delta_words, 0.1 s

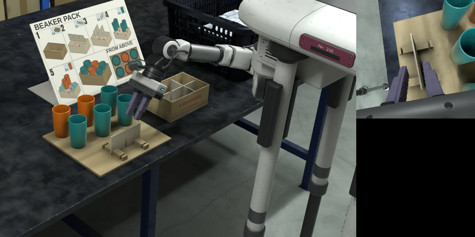R -77 940 1549, -39 82 -42, -73 0 68, 25. Camera 1842, 3 52 85, 100 -6 0

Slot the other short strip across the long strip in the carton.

R left 1 down 24 tipaway 0 close 6
